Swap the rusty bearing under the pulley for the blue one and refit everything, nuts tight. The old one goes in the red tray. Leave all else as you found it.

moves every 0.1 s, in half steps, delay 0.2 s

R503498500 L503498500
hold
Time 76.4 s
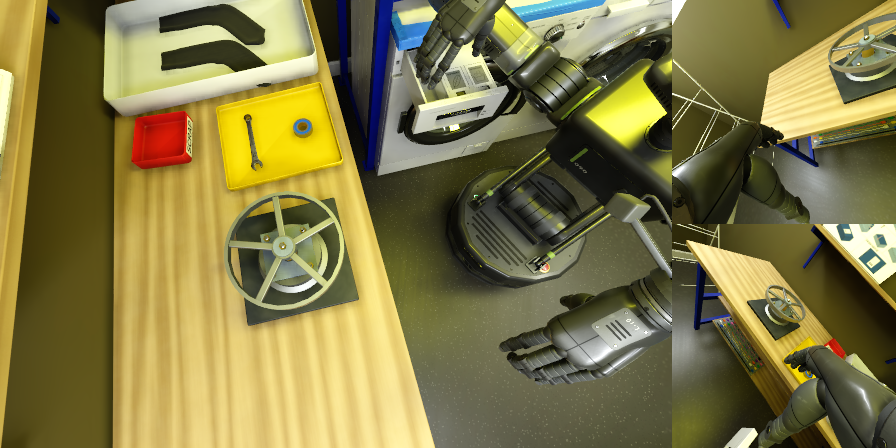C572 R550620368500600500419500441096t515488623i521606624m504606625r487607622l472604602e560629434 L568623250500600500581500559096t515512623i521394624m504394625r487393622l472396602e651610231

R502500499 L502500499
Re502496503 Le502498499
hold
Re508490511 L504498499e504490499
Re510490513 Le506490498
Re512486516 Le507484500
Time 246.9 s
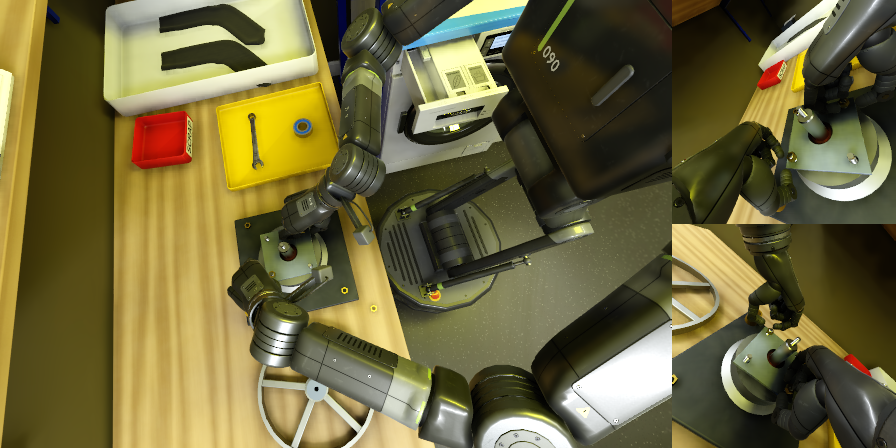C572 R474660296493600498405492471008t517531606i518564608m507543574r490540566l479539560e512621384 L455660271494600505570508429008t517470607i518436608m507457574r490460566l479461559e546605223

R506496558t499500500 L551496525
R532500546t495500499 L548496497t504498499
R540506507e508508497 L507498460
R535500459t495500500e501504457 L472498451
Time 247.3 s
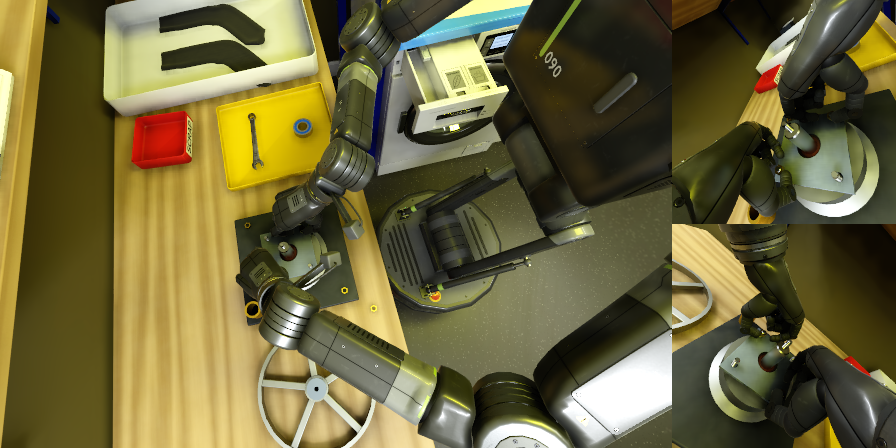C572 R472659300493600497405492470007t525531607i518563608m507543574r490540566l479539560e511620387 L460660276494600506571508430008t517470607i518437608m507457574r490460566l479461559e547605223

R500498446t498500501i500499500 L450498472
R472500459i501495498 L452498496
R456500508t501500500 L493500545
R470496550 L530496555
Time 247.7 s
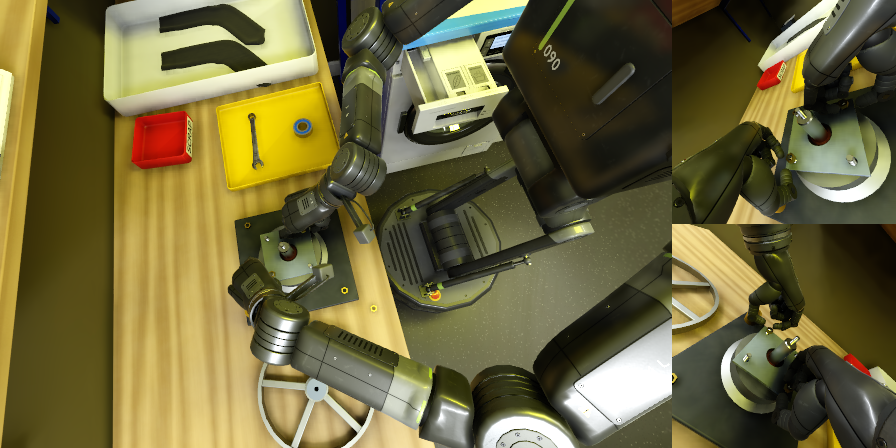C572 R474660296493600498405492471008t517531607i518564608m507543574r490540566l479539560e512621384 L455660272494600505570508429007t518469606i518437608m507457574r490460566l479461559e546604223

R507496560 L552496526
R533498545 L548496497
R540498497t494504498e506508491 L507498460
R534500452t499501499e499506451 L472498449
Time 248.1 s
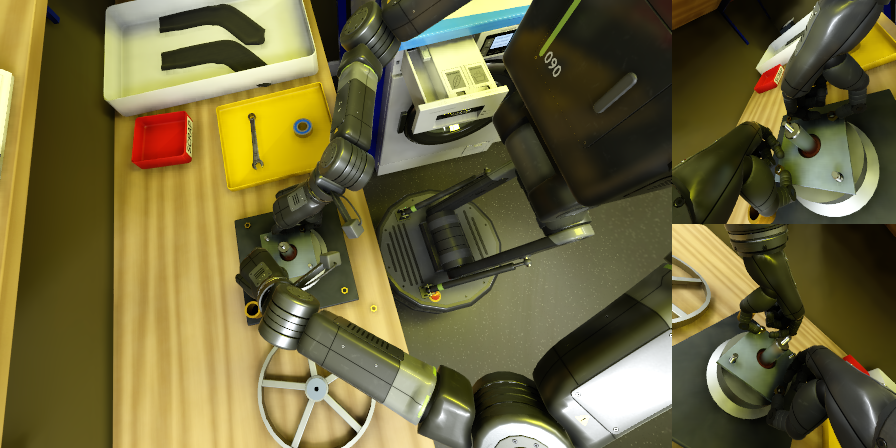C572 R472660302492600498405492471009t520529607i518563607m507543574r490540566l479539560e511620388 L460660277494600505570508430008t517470607i518437608m507457574r490460566l479461559e547605223

R498498444e492496446 L454500475
R471500464 L459500508
R456496515 L496498548
R469496553 L530494557e504500495
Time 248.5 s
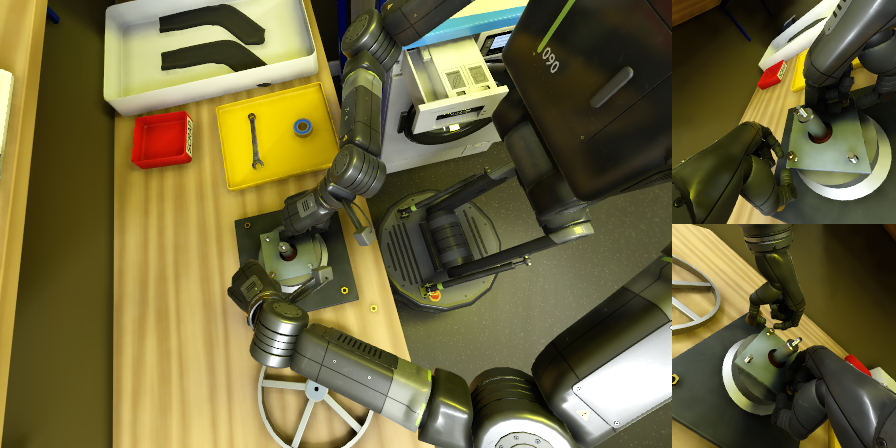C572 R474660296493600498405492471008t518531606i518564608m507543574r490540566l479539560e511621384 L455660271494600506571508430008t518469606i518436608m507457574r490460566l479461559e546604223

R507496557 L549496526
R532502543t495500500 L544496495
R539504506t490500500 L508498457
R533500458e502506456 L473498450
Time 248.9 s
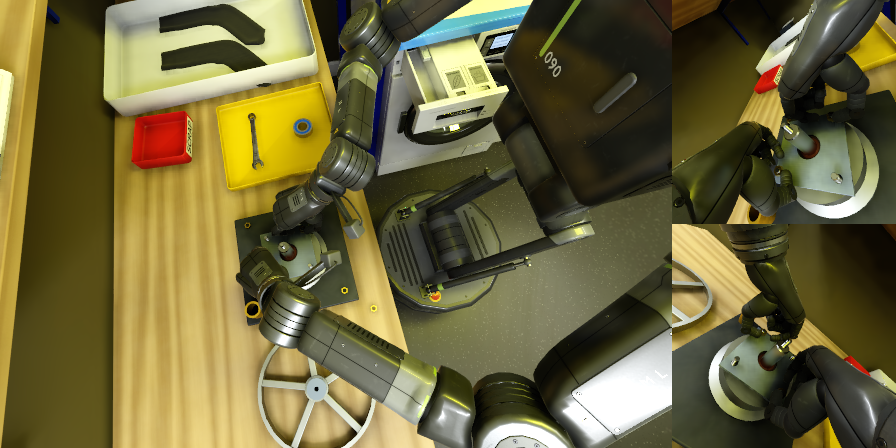C572 R472660301492600498405492471008t522530606i518563607m507543574r490540566l479539560e511620387 L460660277494600505571508430008t517470607i518437608m507457574r490460566l479461559e546604223

R505498464t499500500 L454498475
R484500492 L461500511
R480498513 L495496551
L530496557
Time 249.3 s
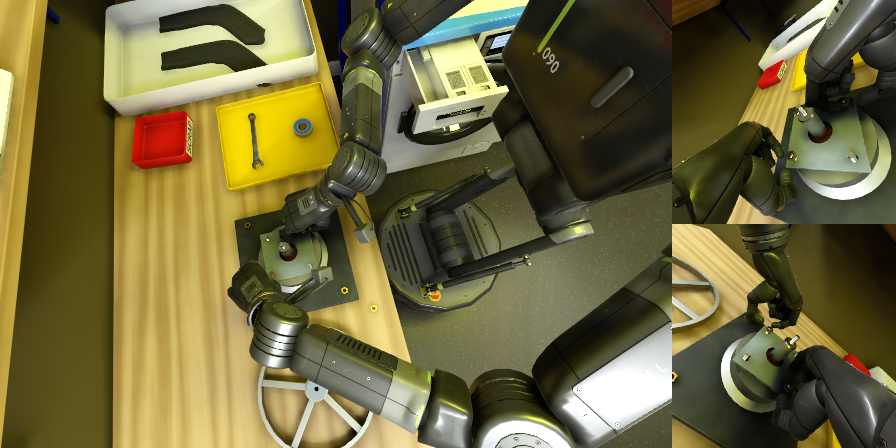C572 R475660298493600498405492471008t517531606i518564608m507543574r490540566l479539560e512621385 L455660271494600505570508429008t518469606i518437608m507457574r490460566l479461559e546604223

L551496525
L552498496t506499500
L513496460t505498499
L478498449t501500500
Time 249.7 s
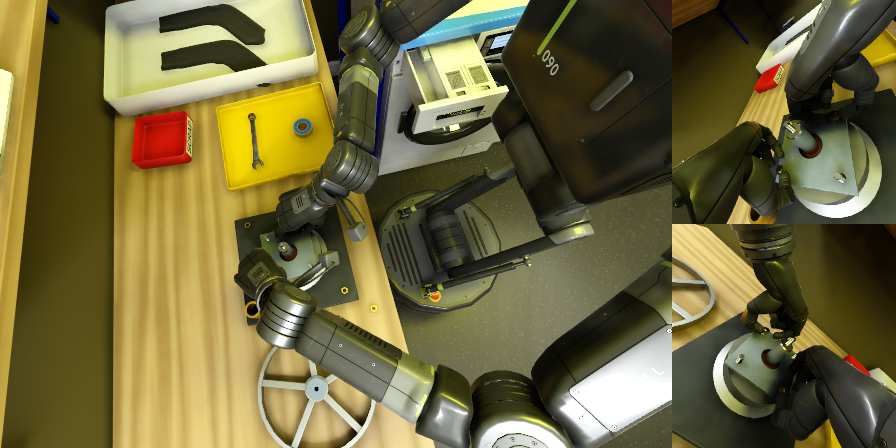C572 R473660299493600498405492471008t517530606i518563607m507543574r490540566l479539560e511621386 L460660277494600505570508429008t516470607i518437608m507457574r490460566l479461559e546604223

L470500480
L487504512e484494512
L501498529
L504494515
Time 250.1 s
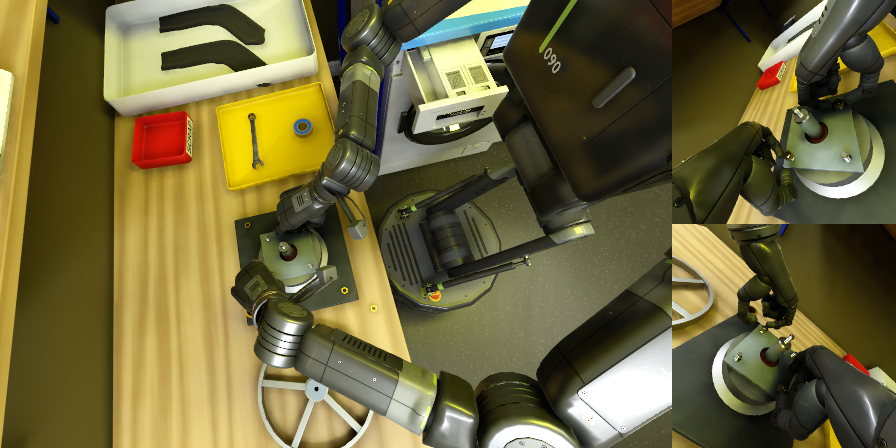C572 R473660299493600498405492471008t517530606i518563607m507543574r490540566l479539560e511621386 L457660272494600505570508429008t518469607i518436608m507457574r490460566l479461559e547604222

hold
hold
hold
hold
